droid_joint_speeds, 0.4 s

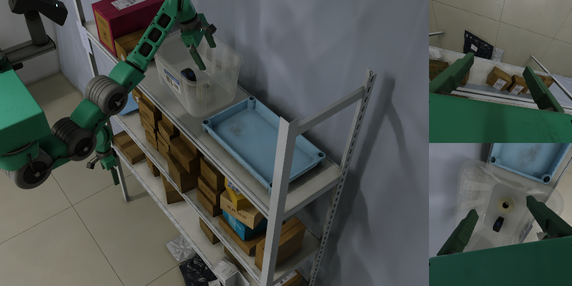R joints -11 80 26 19 40 -138 -65, 698 -146 1620, 31 -15 -94, -81 -56 -17, 102. L joints -26 -22 23 90 36 -111 62, 319 82 1028, 0 0 -100, 0 100 0, 104. Torso joints 631. Base. Camera -66 -1250 2576, 40 56 -72, 81 -59 -1

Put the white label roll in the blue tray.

[-0.10, -0.20, -0.15, 0.04, -0.25, 0.17, -0.09, 0.02, 0.00, 0.00, 0.00, 0.00, 0.00, 0.00, 0.00, 0.00, 0.000, 0.000, 0.000, 0.000]
